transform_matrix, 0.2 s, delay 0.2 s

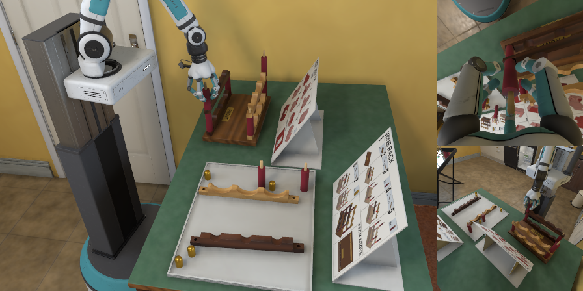R 387 188 213, 9 -1 -100, 91 41 8, 44, tips 0 -31 146, 29 -10 146, 17 24 146, -18 24 146, -28 -9 146. Base. Camera 1048 -1117 1043, -35 72 -60, 92 38 -7
matrix: -0.412 0.906 0.091 0.387 0.910 0.415 -0.005 0.188 -0.043 0.080 -0.996 0.213; gripper: 0.044; thumb: 0.000 -0.031 0.146; index: 0.029 -0.010 0.146; middle: 0.017 0.024 0.146; ring: -0.018 0.024 0.146; little: -0.028 -0.009 0.146
base: 0.000 0.000 0.000

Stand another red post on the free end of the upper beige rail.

matrix: -0.412 0.906 0.091 0.387 0.910 0.415 -0.005 0.189 -0.043 0.081 -0.996 0.223; gripper: 0.046; thumb: 0.000 -0.032 0.146; index: 0.030 -0.010 0.147; middle: 0.018 0.026 0.146; ring: -0.019 0.026 0.147; little: -0.030 -0.010 0.146
